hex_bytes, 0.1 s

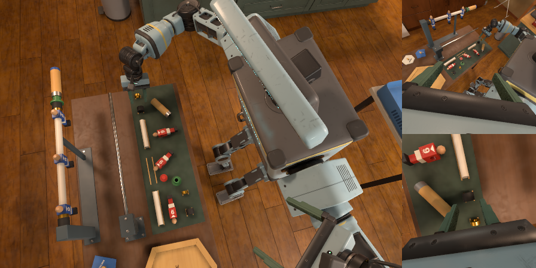R -188 1007 551, 4 94 -35, -97 -5 -24, 47. L 200 519 9, -56 66 51, 62 -8 78, 110. Base. Camera 1075, 8 93 37, 100 -9 0

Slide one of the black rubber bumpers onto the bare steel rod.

8037FC841800800800925800800800800800800000800800800
